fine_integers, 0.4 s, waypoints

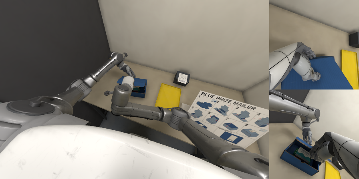R 455 166 987, 28 3 -96, 95 10 28, 0, tips 17 43 134, 24 54 135, 6 49 132, -11 55 131. L 635 183 889, -44 -76 -49, -69 -7 72, 62, tips 12 -13 134, 25 -90 135, 7 -93 135, -10 -100 131. Base. Head 16 57. Camera 121 22 1499, 53 16 -84, 28 -96 0
45461,16632,98726,19627,21799,3130,0,1729,4316,13446,2445,5392,13468,581,4937,13171,-1141,5456,13138,63528,18348,88932,17625,-11088,463,6172,1246,-1342,13424,2494,-8967,13517,726,-9301,13517,-1003,-9967,13069,0,0,0,2873,9865

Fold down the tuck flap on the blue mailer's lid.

44930,16532,96278,19740,21927,2847,0,1844,4913,13259,2428,5280,13389,611,5468,13458,-1145,5524,13169,63314,18245,88780,17666,-11073,508,6953,1146,-842,13424,2494,-9379,13517,600,-9439,13522,-1196,-9086,13171,-11,7,1,2878,9864
